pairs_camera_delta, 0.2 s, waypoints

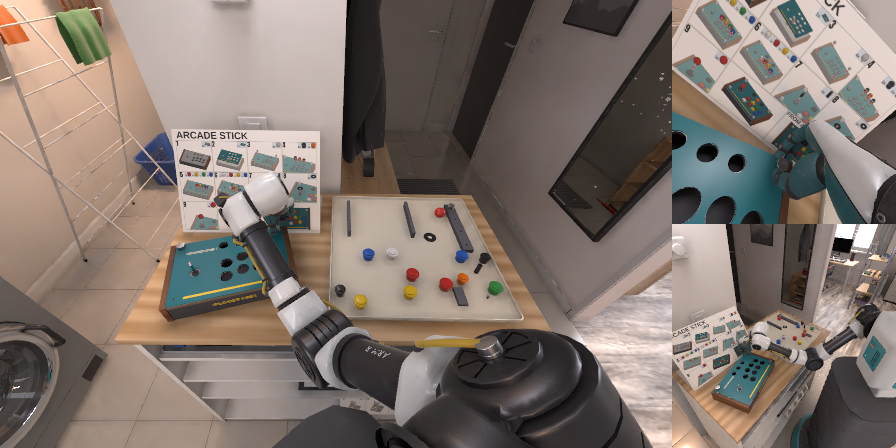R -168 11 764, -3 73 68, -9 -68 73, 12, tips 16 34 123, 24 60 125, 6 62 125, -10 40 59, -21 40 54. Base. Head -38 42. Camera 611, 2 -73 -69

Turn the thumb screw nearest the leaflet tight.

position x=+1 y=+0 z=+0 rotation rx=-0.3 ry=+19.7 rz=+17.1 grip=-12 thumb thumb_x=+0 thumb_y=+11 thumb_z=-4 index index_x=-2 index_y=-8 index_z=-3 middle middle_x=+0 middle_y=-9 middle_z=-3 ring ring_x=+0 ring_y=+1 ring_z=-1 little little_x=+0 little_y=+0 little_z=-1 | base forward=+0 left=+0 turn_left=+0.0
